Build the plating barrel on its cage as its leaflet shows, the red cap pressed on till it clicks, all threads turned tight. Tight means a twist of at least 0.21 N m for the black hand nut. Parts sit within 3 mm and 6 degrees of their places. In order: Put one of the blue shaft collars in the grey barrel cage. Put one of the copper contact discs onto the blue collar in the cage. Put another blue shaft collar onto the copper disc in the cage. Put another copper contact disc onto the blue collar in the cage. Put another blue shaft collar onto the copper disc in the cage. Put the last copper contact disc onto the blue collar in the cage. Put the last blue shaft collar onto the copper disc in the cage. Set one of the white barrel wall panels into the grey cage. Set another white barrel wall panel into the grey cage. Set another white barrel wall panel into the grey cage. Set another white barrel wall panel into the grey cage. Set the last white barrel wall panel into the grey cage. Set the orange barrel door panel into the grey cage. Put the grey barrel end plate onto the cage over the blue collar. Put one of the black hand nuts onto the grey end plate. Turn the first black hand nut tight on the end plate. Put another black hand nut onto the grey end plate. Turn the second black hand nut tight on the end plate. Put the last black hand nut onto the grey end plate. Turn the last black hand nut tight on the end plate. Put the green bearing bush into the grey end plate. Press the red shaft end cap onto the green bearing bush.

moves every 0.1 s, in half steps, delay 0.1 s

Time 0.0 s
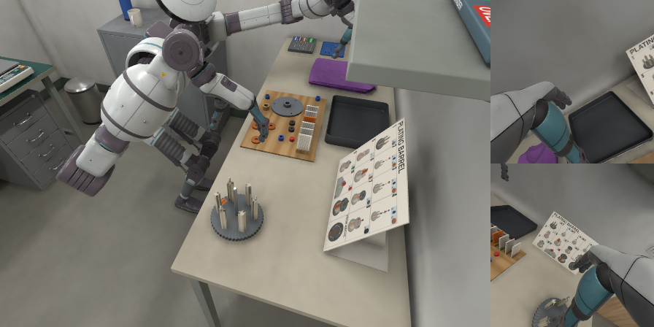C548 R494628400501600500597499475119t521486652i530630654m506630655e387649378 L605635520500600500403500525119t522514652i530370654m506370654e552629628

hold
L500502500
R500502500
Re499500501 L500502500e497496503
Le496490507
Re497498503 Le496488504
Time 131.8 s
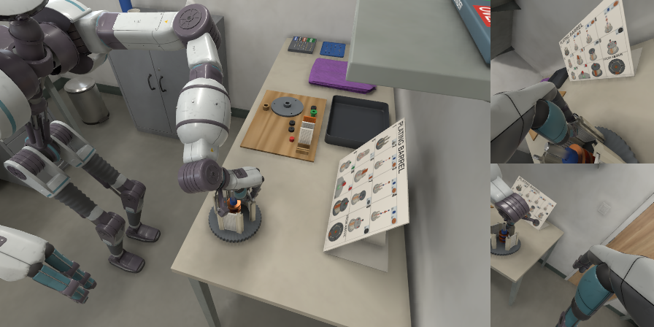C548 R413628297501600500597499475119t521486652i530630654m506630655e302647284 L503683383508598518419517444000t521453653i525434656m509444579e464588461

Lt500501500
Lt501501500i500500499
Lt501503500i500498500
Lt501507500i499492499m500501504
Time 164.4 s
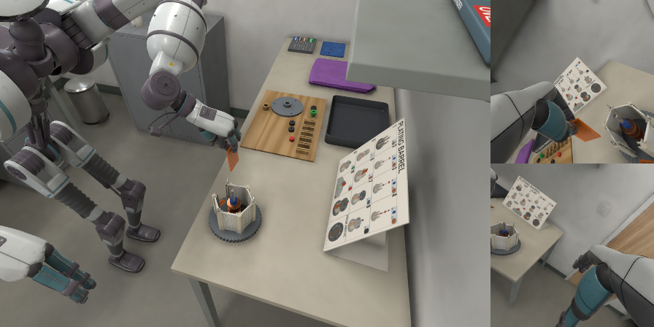C548 R413628297501600500597499475119t521486652i530630654m506630655e302647284 L484644395529594519408522533000t521449653i525432655m509444579e458551498

L447520440500536500500e503506475
L473536470499518501500
L492532489
L500516497499502501500
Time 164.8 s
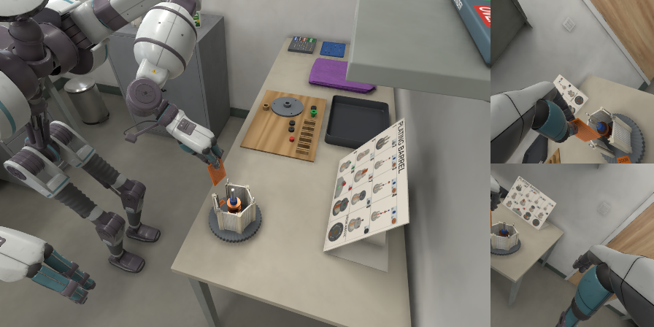C548 R413628297501600500597499475119t521486652i530630654m506630655e302647284 L476650387532594514415522548000t521449653i525432655m509444579e459553493

hold
hold
hold
hold
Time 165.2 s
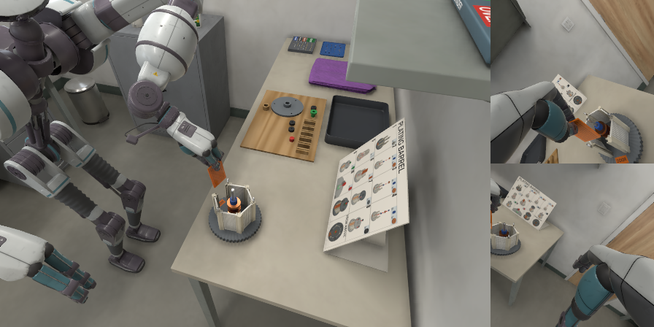C548 R413628297501600500597499475119t521486652i530630654m506630655e302647284 L476650386532594513415522549000t521449653i525432655m509444579e459553494

hold
L500518500
L500532500
L501534501
L501526501500500497500e504510490
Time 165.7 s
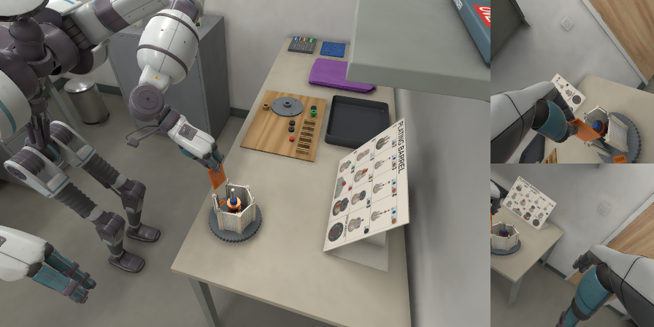C548 R413628297501600500597499475119t521486652i530630654m506630655e302647284 L476655386532594513415522549000t521449653i525432655m509444579e461557493

L500518500
L497512500
L497508497
L496506496
